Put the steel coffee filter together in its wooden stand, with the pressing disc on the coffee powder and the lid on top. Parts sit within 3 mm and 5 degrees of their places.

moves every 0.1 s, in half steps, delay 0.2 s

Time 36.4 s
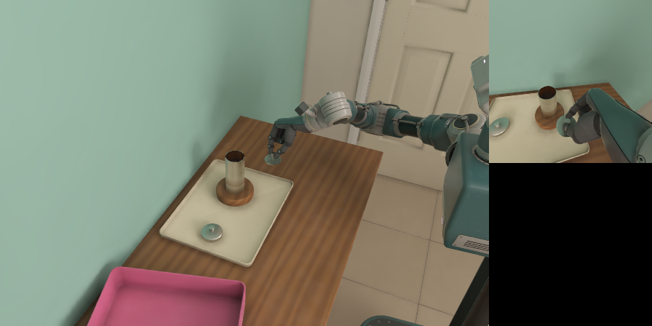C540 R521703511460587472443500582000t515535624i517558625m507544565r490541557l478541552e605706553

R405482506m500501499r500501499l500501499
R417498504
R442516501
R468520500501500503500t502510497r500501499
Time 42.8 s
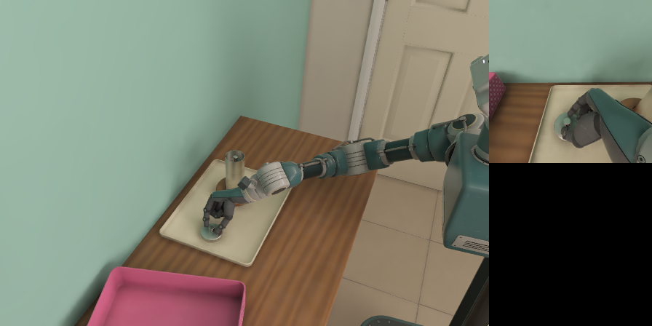C540 R481741471462580454423500564010t515529624i515565626m507544574r490540566l479539560e587722524

Rt500503500i501494500
Rt500504500i500496500
Rt500503499i500496498
Rt501507498i501492497m500500498r500501498l500501498
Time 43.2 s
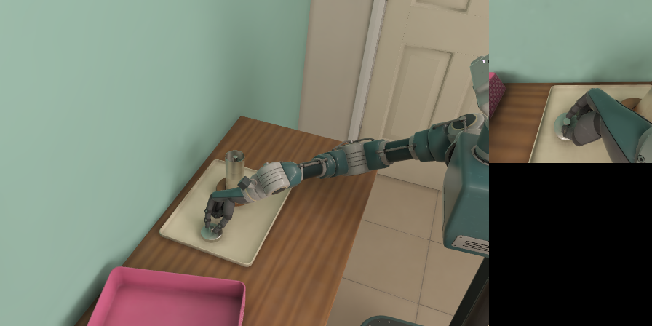C540 R481741471462580454423500564005t515531624i516559626m507544574r490540566l479539560e587722524

Rt501511496i502489495m500500497r500500497l500500497
Ri502489496m500500497r500500497l501500497
R502484497t501511497m500500497r500500497l501500497
R502460497m500500497r500500497
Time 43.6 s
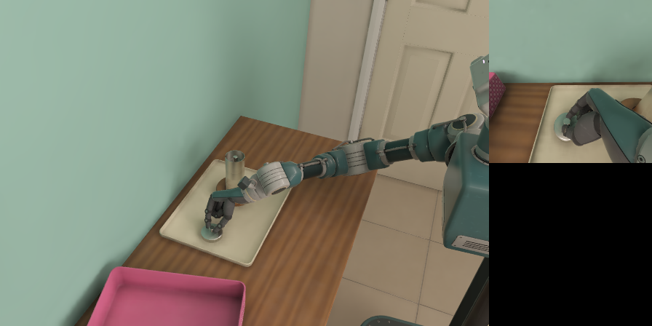C540 R481741471462580454423500564004t515532624i516557625m507544572r491540564l479539557e587722524

R499432497500504500500m500500497r500500497l500500498e481470505
R502412497500508500500m500500497r499500497l500500498e473460503
R503402502500510500500e474458501
R509402512500512500500t501511497m500500497r500501497l500501498e477458503
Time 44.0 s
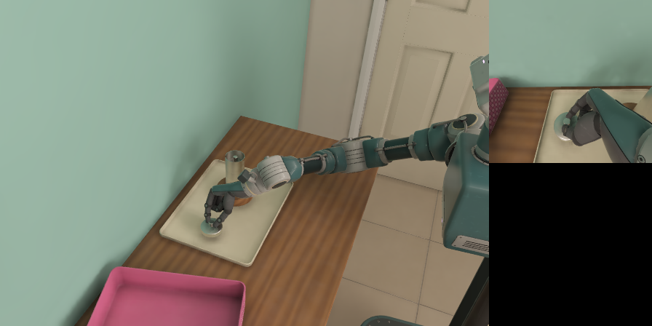C540 R481731471461580455424500565004t515532624i516558625m507544568r491540560l479539554e584717524

R514410531500512500500
R521424551500512500500m500500497
R528438569500512500500r499501499l500501499
R532448578500510500500
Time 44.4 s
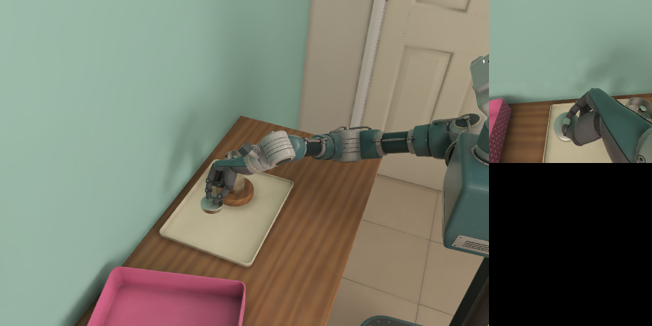C540 R483711476457580458430500572004t515532624i516558625m507544565r490541557l479540552e581709527

R534458582500508500500m500501499r500501499l500501499e528482553
R536464583500510500500e532482553
R535470584503510499500
R535476584503510499500r499501499
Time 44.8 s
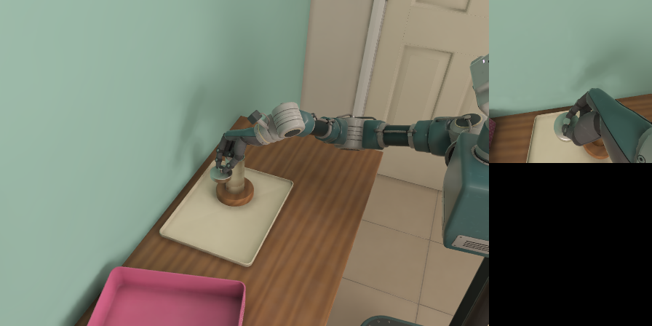C540 R490700494453580462436500577004t515532624i516558625m507545563r490542556l478541551e587706538

R529496570500508500500
R519520543500506500500
R508528518
R503516502
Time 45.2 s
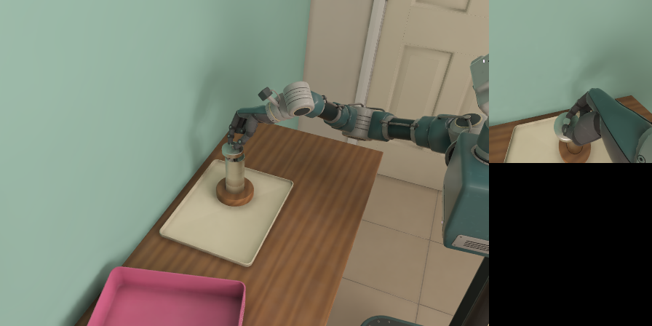C540 R497698511451580465442500581004t515532624i516558625m507545563r490542556l478542551e595706546

hold
hold
hold
hold
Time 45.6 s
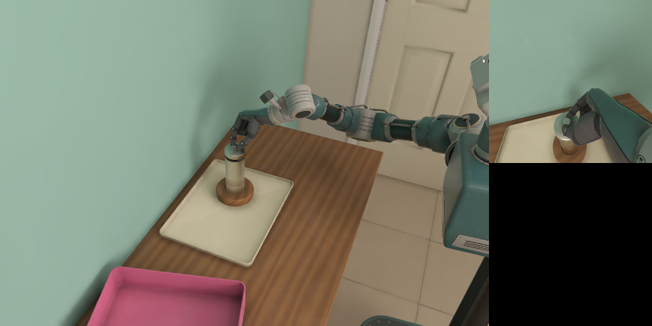C540 R497701512451580466442500582004t515532624i516558625m507545563r489542556l478542551e596707546

R499506497
R499514497
R502520497
R502520497
R502520497
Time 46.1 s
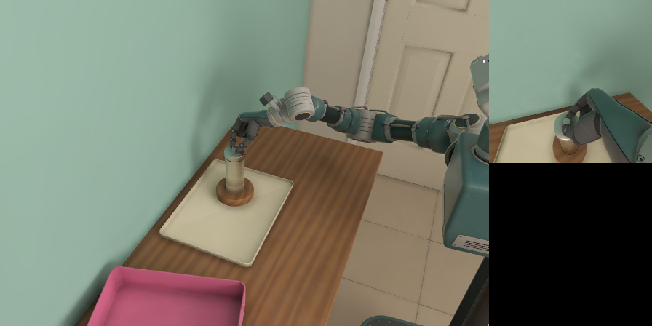C540 R497704512451580466442500582004t515532624i516558625m507545563r489542556l478542551e597709546

R501518498
R501510498
hold
hold
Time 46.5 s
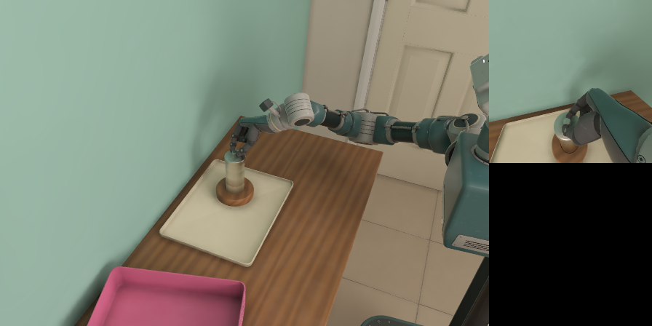C540 R497707512451580466442500582004t515532624i516558625m507545563r489542556l478542551e598711546

hold
R501500498
R500500500
hold
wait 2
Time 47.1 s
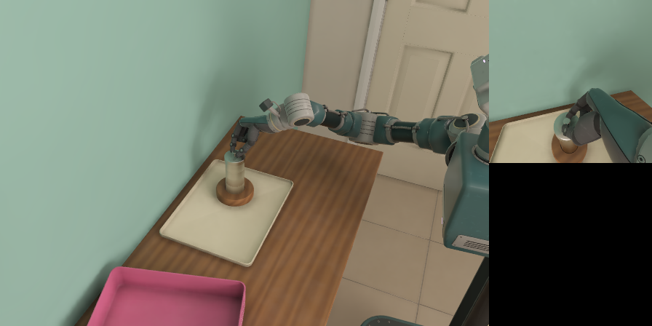C540 R497707513451580466442500582005t516532624i516558625m507545563r489542556l478542551e598711546

Rt501506499i501495499
R501498498t499500500i500499500
Rt500499500i500501500
R501494498t500499500i500502500
R504476498t500498500i500502500e496484507
R509456500t500498500i499503500
R520440509t500492500i499510500m500498503r500500503l500499503
R531432518t500487500i499515500m500499504r500499503
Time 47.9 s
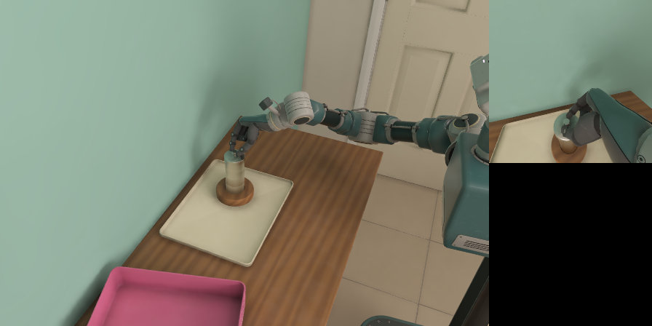C540 R497704513451580466443500582008t515529624i516560626m507545563r489542556l478542551e598708547

R537428521t500483500i500518500m500499508r500498507l501498506
R536432522t500482500i500518500r500500504
R530446517t500487500i500514500m499500506r500500503l500500503
R521460512r500500502l500500502
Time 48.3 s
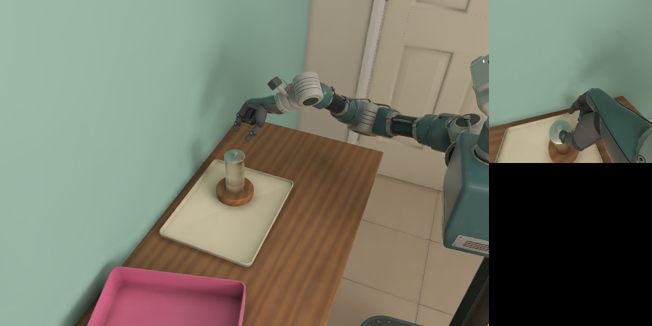C540 R504690517451580466443500582032t515514625i515578626m507543570r490541561l478539556e598701551

R511480504t500498500r500500502
Rm500500501r500500502
R502500497l501500501
hold
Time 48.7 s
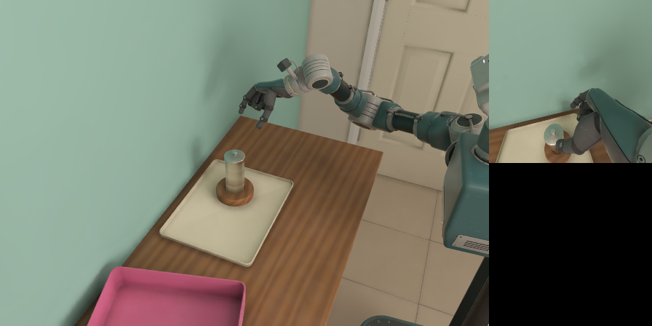C540 R508683520451580466442500582047t515504625i515589626m506544574r490541564l478539559e599699552

Rr500499501
hold
hold
R501498498
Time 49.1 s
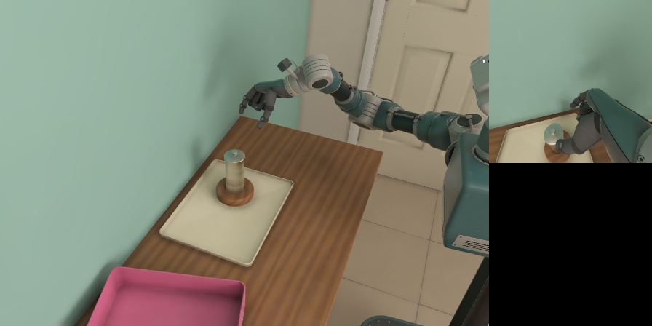C540 R508683520451580466442500582047t515504625i515589626m506543574r490541565l479539559e599699552

hold
hold
hold
hold
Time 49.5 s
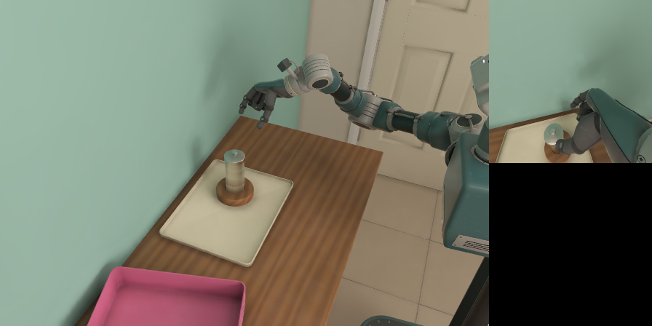C540 R508683520451580466442500582047t515504625i515589626m506543574r490540566l479539559e599699552

done
